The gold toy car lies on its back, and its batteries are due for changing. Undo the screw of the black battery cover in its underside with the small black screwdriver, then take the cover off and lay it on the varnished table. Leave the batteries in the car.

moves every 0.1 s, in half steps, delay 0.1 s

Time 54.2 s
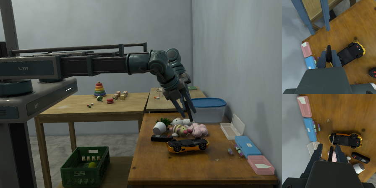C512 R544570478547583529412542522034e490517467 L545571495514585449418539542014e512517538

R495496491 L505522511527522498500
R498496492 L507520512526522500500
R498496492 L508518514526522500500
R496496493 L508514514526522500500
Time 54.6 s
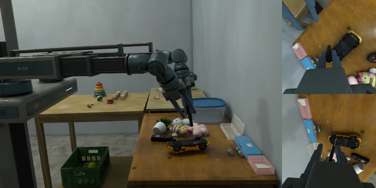C512 R543570476547583529412542522034e489517465 L547576497508593465427529562014e518517531

R494496494 L507512515526522500500
R497496495 L509510515528520499500
R497496495 L511508517526520500500
R497496495 L512504519527520502500
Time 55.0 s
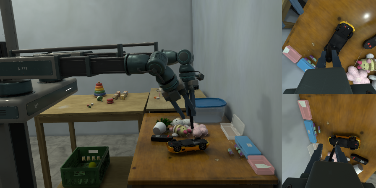C512 R543570475547583529412542522034e489517464 L549579500503599483438515577014e524517523

R497496495 L509500515524518501500
R495496496 L507498512520514502500
R496496498 L504496510511508503500
hold
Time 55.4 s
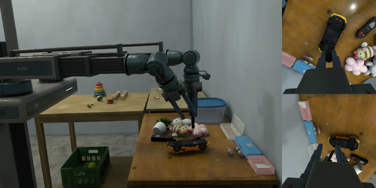C512 R542570473547583529412542522034e488517463 L551580503500600499448501586014e528517516

hold
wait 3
L501496502
hold
L498496501
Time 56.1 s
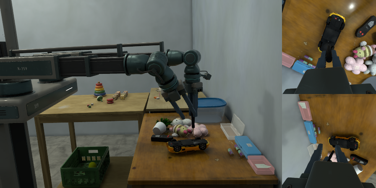C512 R542570473547583529412542522034e488517463 L551580504500600500449500586014e529517515

L498496501502502499500
L498496501
L497496499500500500500
L496496498
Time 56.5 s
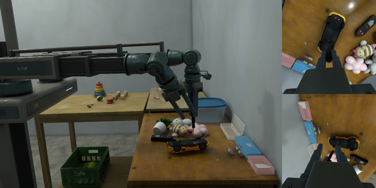C512 R542570473547583529412542522034e488517463 L551580504500600500449500586014e529517515

L495496496
L495496496
hold
hold
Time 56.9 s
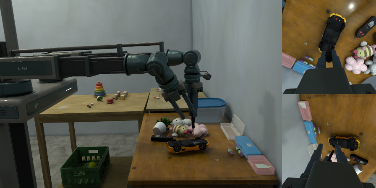C512 R542570473547583529412542522034e488517463 L551580503500600500449500586014e529517514

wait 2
R498498501 L498498501
R498500501 L498500501
R498502501 L498502501
R498504501 L498504501
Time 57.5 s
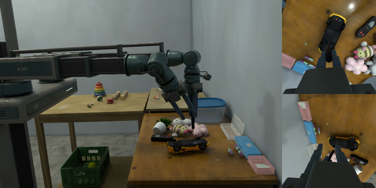C512 R542570473547583529412542522034e488518463 L551581503500600500449500586014e529518514

R498504501 L499504503
R499504503 L499504503
R499504503 L498504501
R498504501 L498504501
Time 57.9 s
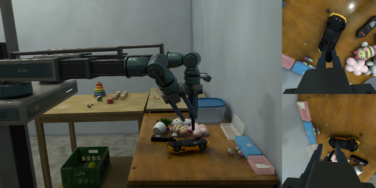C512 R542572473547583529412542522034e488519463 L551582503500600500449500586014e529519514

R498502501 L498502501
R497500502 L498500501
hold
R498498501
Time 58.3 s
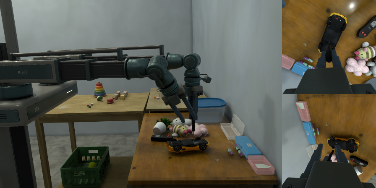C512 R542573473547583529412542522034e488521463 L551584503501600500449500586014e529521514

hold
hold
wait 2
L497498502
R498498501
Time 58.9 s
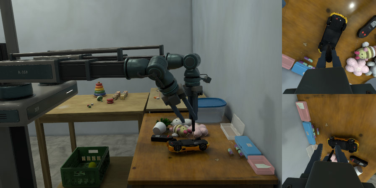C512 R542573473547583529412542522034e488521463 L551584503501600500449500586014e529521514

hold
L496498500
hold
hold
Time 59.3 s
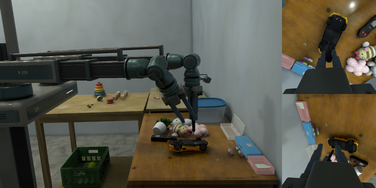C512 R542573473547583529412542522034e488521463 L551584503501600500449501586014e529521514

hold
L497496502499456503500
L497496502499412503500
L495496503499398503500
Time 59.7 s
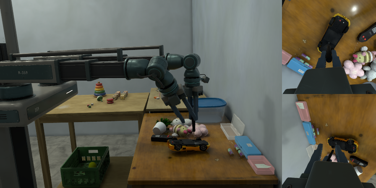C512 R542573473547583529412542522034e488521463 L551584503501600500431501572014e529521514

L494496501499396503500
L494496501499394503500
L495496503499396503500
L495496503499396503500
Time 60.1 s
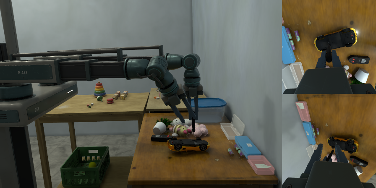C512 R542573473547583529412542522034e488521463 L551584503502600500400502503014e528521514

L495496503500394504500
L494496501500394504500
L494496501500394504500
L494496501500394504500
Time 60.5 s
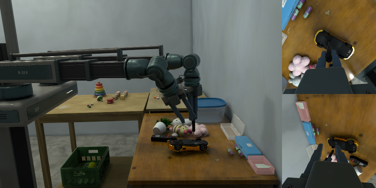C512 R542573473547583529412542522034e488521463 L551584503501600500427501432014e528521514

L496496500499394503500
L496496500499396503500
L496496500499394503500
L496496500499394503500
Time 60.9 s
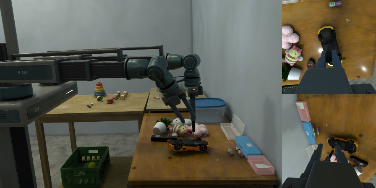C512 R542573473547583529412542522034e488521463 L551584503501600500497500400014e528521514

L496496500499394503500
L496496500499394503500
L497496502499396503500
L497496502499394503500
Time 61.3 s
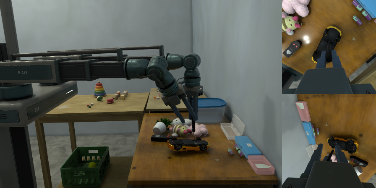C512 R542573473547583529412542522034e488521463 L551584502501600500568500427014e529521514

L497496502499394503500
L495496503501394502500
L495496503501400502500
L495496503499438503500
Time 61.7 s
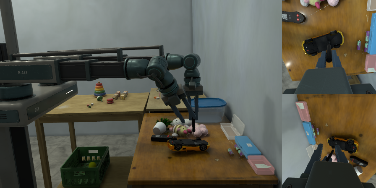C512 R542573473547583529412542522034e488521463 L551584502501600499600499497014e529521514

hold
L495496503502496503500
hold
hold
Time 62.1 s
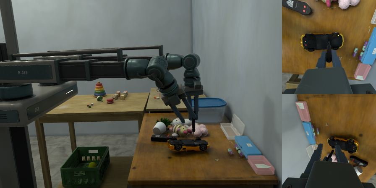C512 R542573473547583529412542522034e488521463 L551584502502600499599499515014e528521514

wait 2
R498492501 L495492503
R498486501 L495486503
R498486501 L498486504
L498492501
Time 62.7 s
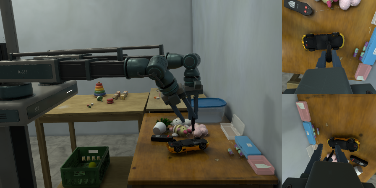C512 R542573473547583529412542522034e488520463 L551583502500600500599500515014e529520514

hold
hold
L498496501500544500500
L497496502500588500500
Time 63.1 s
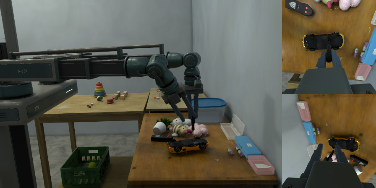C512 R542572473547583529412542522034e488519463 L551582502500600500599500511014e529519514

L495496503500602500500
L495496503500602500500
L497496502500604500500
L498496504500606500500
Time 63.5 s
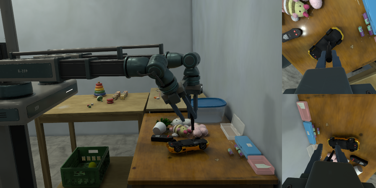C512 R542572473547583529412542522034e488519463 L550582503500600500579500438014e528519514

L498496504500604500500
L498496504500604500500
L499496503500606500500
L499496503500604500500
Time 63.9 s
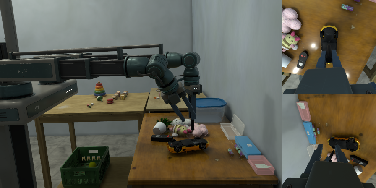C512 R542572473547583529412542522034e488519463 L550582503500600500511500401014e528519515

L499496503500604500500
L500496504502604499500
L500496504502606499500
L499496503500606500500
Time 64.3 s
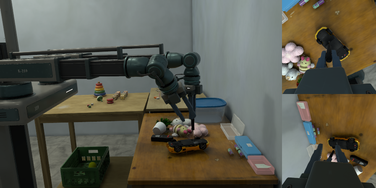C512 R542572473547583529412542522034e488519463 L550582504500600501437500422014e528519515

L501496502500604500500
L501496502500604500500
L501496502500604500500
L501496502499604498500
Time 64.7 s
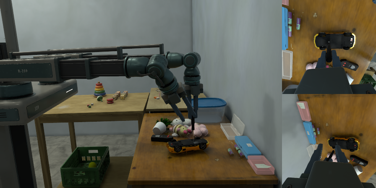C512 R542572473547583529412542522034e488519463 L551582504500600501401500489014e529519515

L500496500499606498500
L500496500500604500500
L500496500500606500500
L500496500500604500500
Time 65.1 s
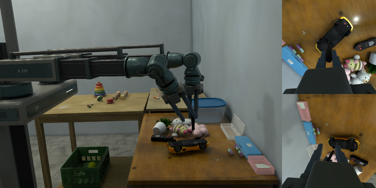C512 R542572473547583529412542522034e488519463 L551582504500600500423500563014e529519515

L499496498500604500500
L499496498500598500500
L497496499499560498500
L498496501499522498500
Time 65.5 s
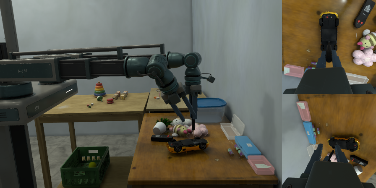C512 R542572473547583529412542522034e488519463 L552582503500600500484500599014e530519515

hold
hold
hold
R498498501 L498498501
R498500501 L498500501
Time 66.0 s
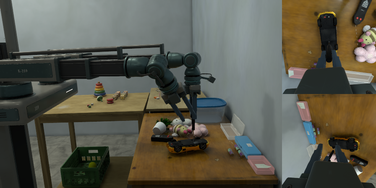C512 R542572473547583529412542522034e488519463 L551582503500600500488500599014e529519515

R498502501 L498502501
R498502501 L498502501
R498502501 L498502501
L498500501
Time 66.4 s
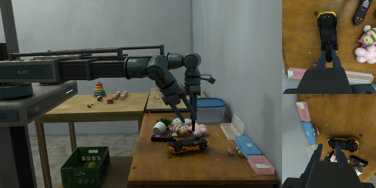C512 R542573473547583529412542522034e488520463 L552584503501600500488500599014e529520515

R499500503 L496500500
hold
hold
hold
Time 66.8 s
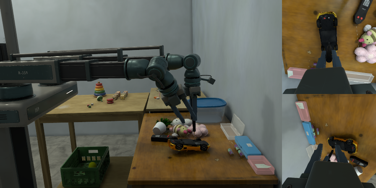C512 R542574473547583529412542522034e488521463 L552584503501600500488500599014e529521515

R498494501 L496494500
R498490501 L496490500
R498486501 L498486501
hold
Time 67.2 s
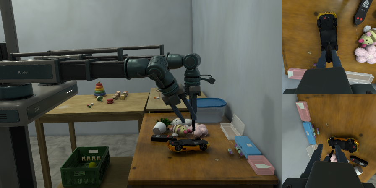C512 R542573473547583529412542522034e488521463 L551583503500600500488500599014e529521515

L498494501
hold
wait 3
R498498501 L498498501
R498502501 L498502501
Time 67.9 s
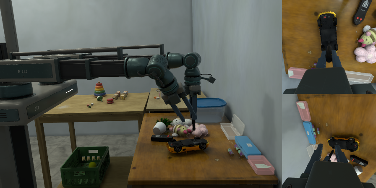C512 R542572473547583529412542522034e488520463 L551583503500600500488500599014e529520515

R498502501 L498502501
R498502501 L498502501
hold
hold
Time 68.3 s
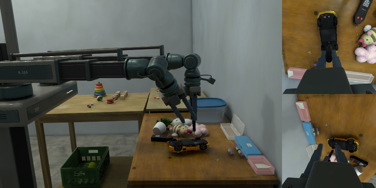C512 R542574473547583529412542522034e488521463 L552584503501600500488501599014e529521515

hold
hold
R498498501 L497498502
hold
R498498501
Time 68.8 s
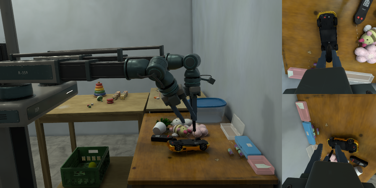C512 R542574473547583529412542522034e488521463 L552584503501600500488501599014e529521515

hold
hold
L496498500
R498498501
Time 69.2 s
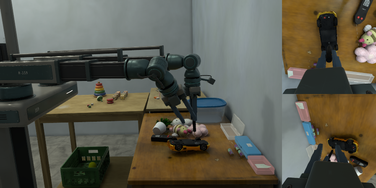C512 R542574473547583529412542522034e488521463 L552584503501600499488501599014e529521515

R498500501 L496500500
hold
hold
hold
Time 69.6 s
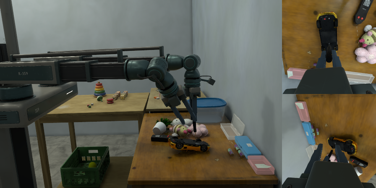C512 R542574473547583529412542522034e488522463 L551585503501600500488501599014e529522515

hold
R498494501 L498494501
R498488501 L498488501
R498486501 L499486503
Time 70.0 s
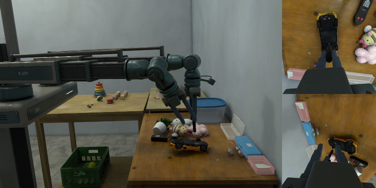C512 R542574473547583529412542522034e488522463 L551584503500600500488500599014e529522515

hold
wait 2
L497496502
L496496505
hold
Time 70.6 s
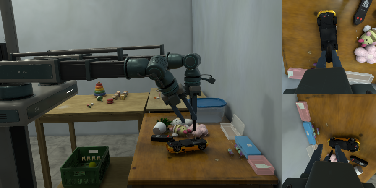C512 R542573473547583529412542522034e488520463 L551583503500600500488500599014e529520515

hold
hold
L496496498
L495496496
hold
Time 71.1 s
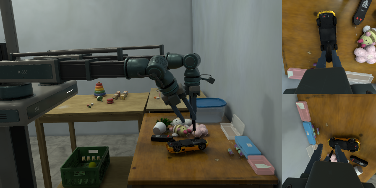C512 R542573473547583529412542522034e488520463 L551583503500600500488500599014e529520515

L496496500
hold
L498496501
hold
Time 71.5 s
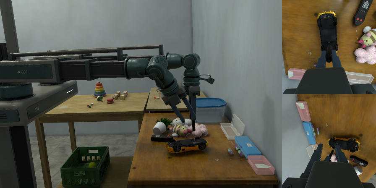C512 R542573473547583529412542522034e488520463 L551583503500600500488500599014e528520515

L500496504
L501496506
hold
L499496503
hold
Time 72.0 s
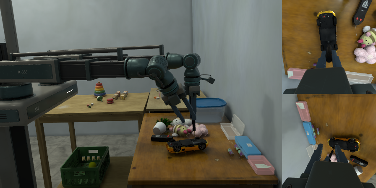C512 R542573473547583529412542522034e488520463 L551583504500600500488500599014e529520515

hold
hold
R498498501 L498498501
hold
R498498501 L498498501
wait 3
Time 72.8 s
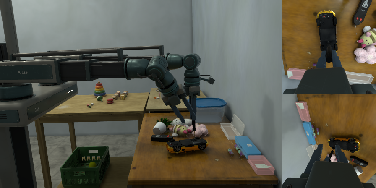C512 R542573473547583529412542522034e488521463 L551584504500600500488500599014e529521515

R498494501 L498494501
R498490501 L498490501
R498486501 L498486501
hold
hold
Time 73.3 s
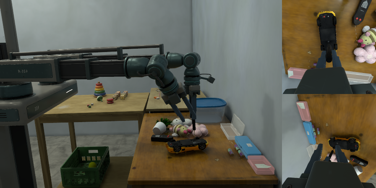C512 R542572473547583529412542522034e488520463 L551582504500600500488500599014e529520515

hold
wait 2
R498490501 L498490501
R498484501e502488499 L498484501e502488499
R498484501e502488499 L497484502e502488499
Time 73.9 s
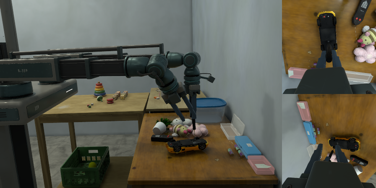C512 R542571473547583529412542522034e488519463 L551582503500600500488500599014e529519515

hold
hold
hold
R498496504 L496496498496494500500
R499496506 L494494494490486499500
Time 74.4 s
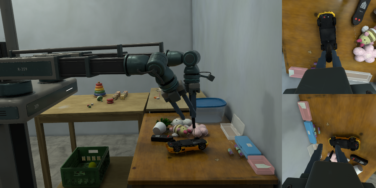C512 R542570473547583529412542522034e488518463 L551581503500600499488501599014e529518515

R500496507 L490494492483478499500
R500496507 L486492490477474500500
R500496507 L485488488475472501500
R500496507 L487486487476470503500
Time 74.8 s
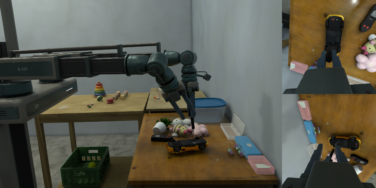C512 R542570474547583529412542522034e489518464 L549580501501599486471514595014e526518520

R501496506 L488484488476470503500
R502496508 L488484488476470503500
R501496509 L488482488476472503500
R499496510 L491480489475472506500
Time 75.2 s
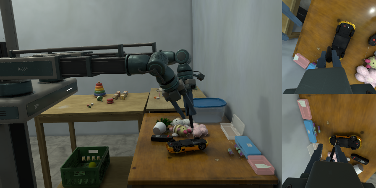C512 R543570476547583529412542522034e489518465 L546577498504595469450529582014e522518527

R501496509 L492478491476472507500
R501496509 L492476491476472507500
R501496509 L490472492476472507500
R501496509 L491472494476472507500
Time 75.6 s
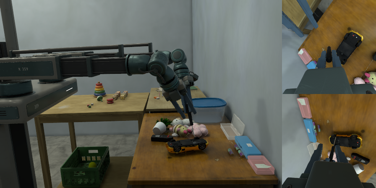C512 R543570477547583529412542522034e489518466 L545573496508588454432539563014e518518533

R501496509 L494470494475472509500
R501498513 L494470494476472510500
R504498521 L493470497476474510500
R506498532 L494470499477476509500
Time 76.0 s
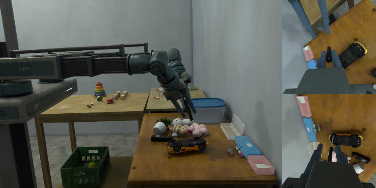C512 R544570480547583529412542522034e490518468 L544568494513580441418542539014e513518540

R508496544498502501500 L496474500482480509500
R511496552 L496480500488486507500
R509496546 L498488501
R505496527 L498494501497498499500
